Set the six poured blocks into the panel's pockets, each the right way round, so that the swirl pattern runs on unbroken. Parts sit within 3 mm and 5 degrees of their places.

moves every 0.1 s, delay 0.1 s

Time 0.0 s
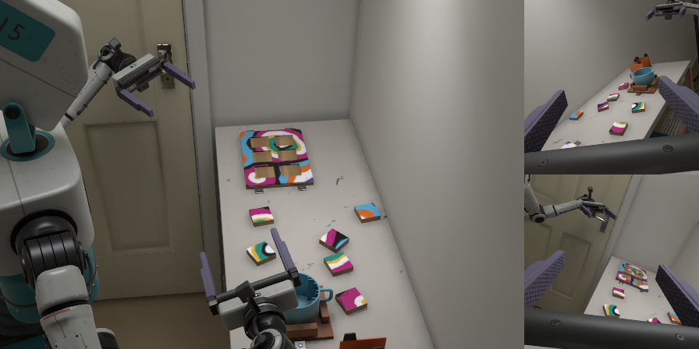C538 R487715481478507597595479523128e437743398 L443722622569507428428518433128e350755624

hold
B501500496
B504500485
B508500471
R501500499 L502500499 B512500457
B515499445
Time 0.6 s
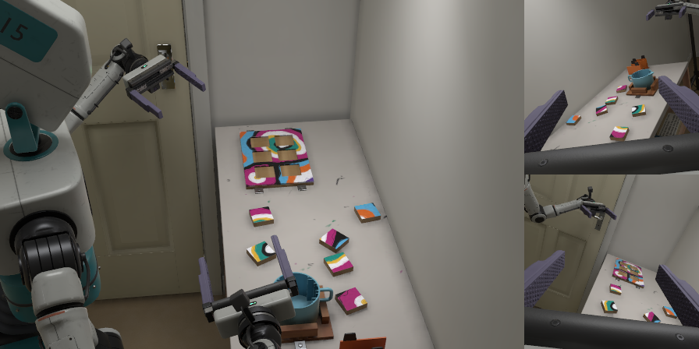C538 R488715475484507598596479518128e434743396 L451722618564507424424518437128e356755626

R500501499 B517499436
R500501499 B519499431
B519499428
L501501500 B519498428
B518498431
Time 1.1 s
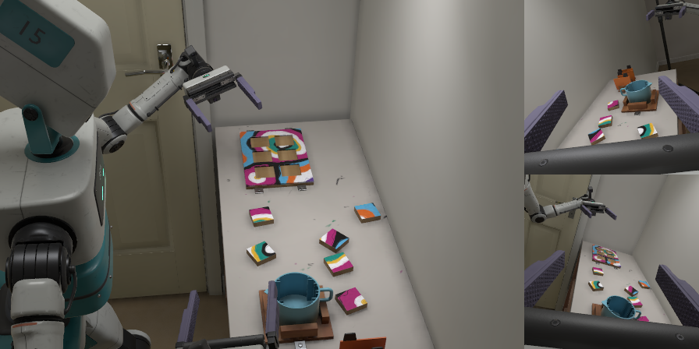C538 R485716450509507599598479493128e414743387 L486722597543507410411518459128e394755629

L500500500500500500500 B517499438
B514500448
B511500460
L499499501 B507500473
R500500501 B503500488
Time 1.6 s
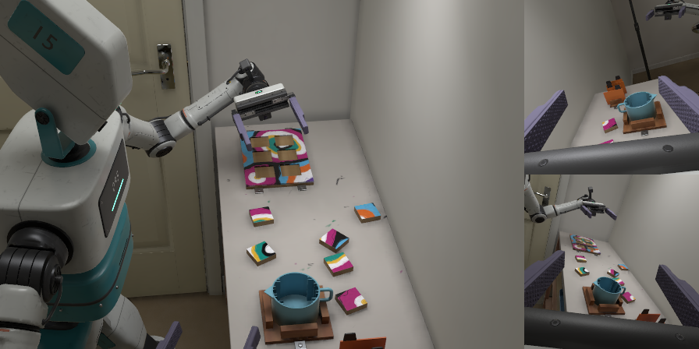C538 R479716430529507596594479473128e395743384 L509722575524507403404518478128e428755624

L499500502
R500499501
hold
L500500499
hold
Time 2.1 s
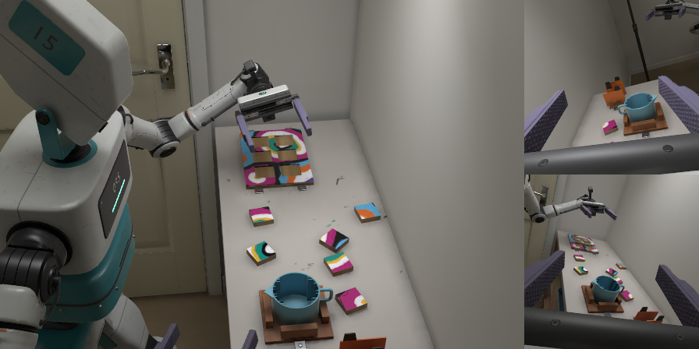C538 R478715430529507595594479473128e393743383 L510722574523507403404518478128e431755623

hold
L498509501504500502460
L496518503509500504460
L494526504513499506460
L493532504515499507500
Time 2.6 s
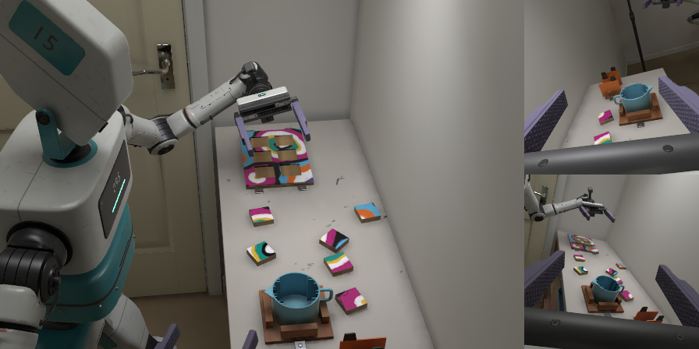C538 R478715430529507595594479473128e393743383 L509727575523516404403516480128e430753625

L492535505516499507460
L492536505516499507480
L493536505516499507500
L493537505516498507500
L493538505516498507500
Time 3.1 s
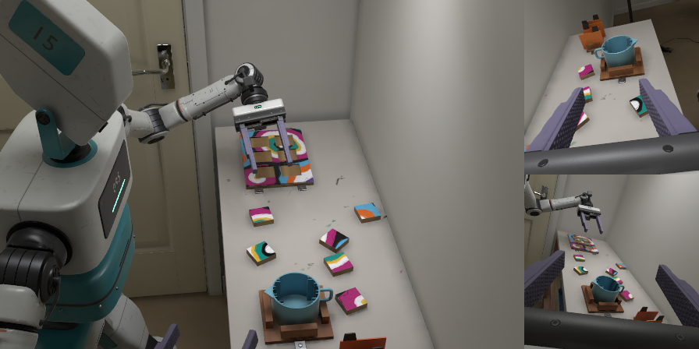C538 R478715430529507595594479473128e393743383 L505747577521546414402509481076e424749630

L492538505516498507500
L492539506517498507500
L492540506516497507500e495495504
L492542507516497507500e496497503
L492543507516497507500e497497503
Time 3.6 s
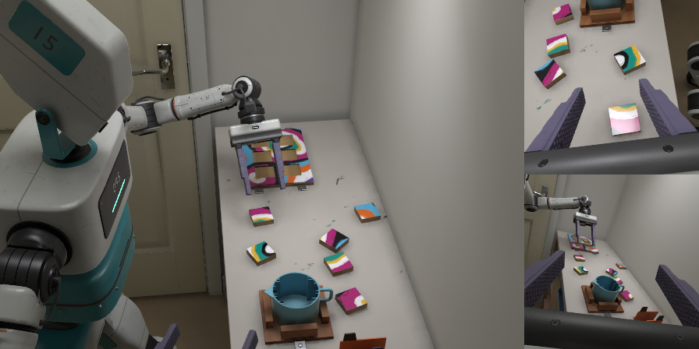C538 R478715430529507595594479473128e393743383 L501768580517572433402503478076e419745634

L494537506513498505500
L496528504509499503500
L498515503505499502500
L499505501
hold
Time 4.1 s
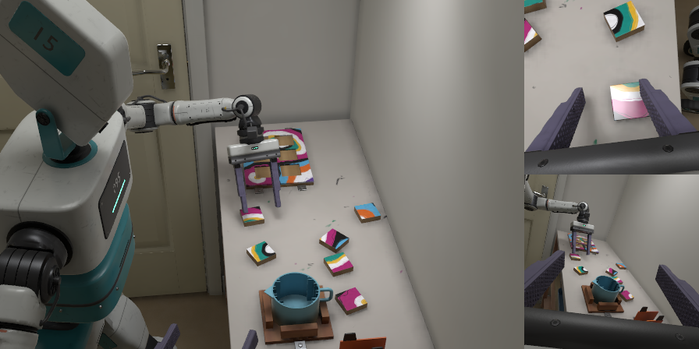C538 R478715430529507595594479473128e393743383 L499783583513584448403500475076e418744635

hold
L488497500
L475495501500499500500
L471499501
L476503501501499501500
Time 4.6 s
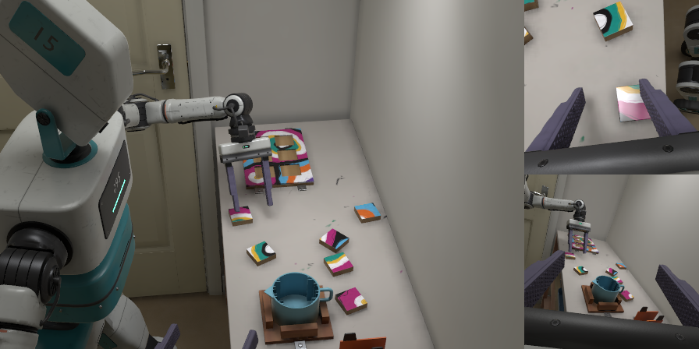C538 R478715430529507595594479473128e393743383 L492782583514584448403500474076e413743636

L486503501
L495501500
hold
hold
L497500500500502500500
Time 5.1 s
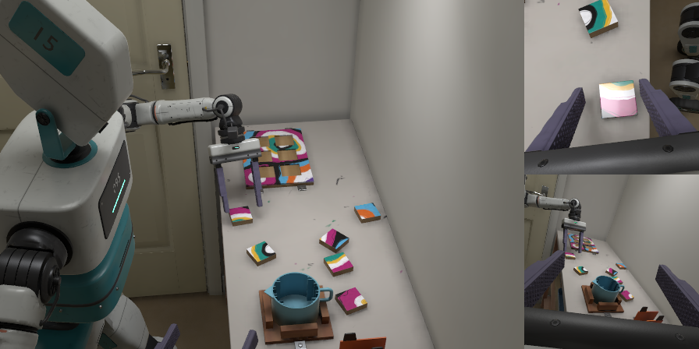C538 R478715430529507595594479473128e393743383 L487783584514585449404500474076e406744636

L494501500499503499500
L495506500
L498511500500501500500
L500512500
L500510500500500500488
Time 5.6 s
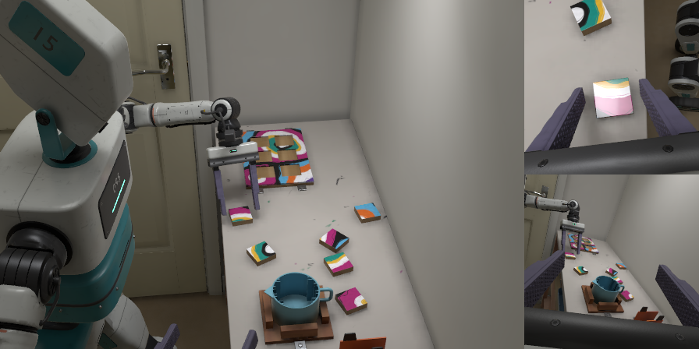C538 R478715430529507595594479473128e393743383 L485786584513584448403500477076e405745635

L500508500
L500505500
hold
hold
L500500500500500500460
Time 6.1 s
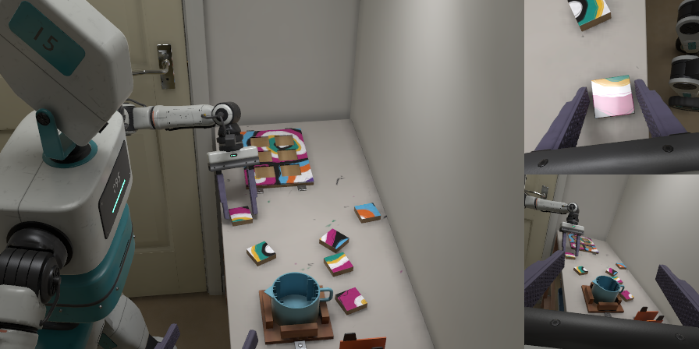C538 R478715430529507595594479473128e393743383 L485789583513584448403500477064e404746634

L500500500500500500460
L500500500500500500490
L500500500500500500490
L500499501500499500490
L502491509500495500500
L503484519500491500500
L504482528500487500500e491500498
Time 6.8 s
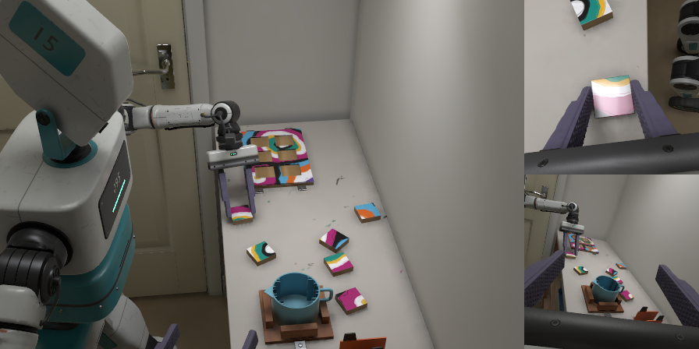C538 R478715430529507595594479473128e393743383 L485788585514584448404500474053e403746634

L506483535500483501500
L507486538500481501500
L507489538501481500500
L507492538501482500500
L506494538500482500500
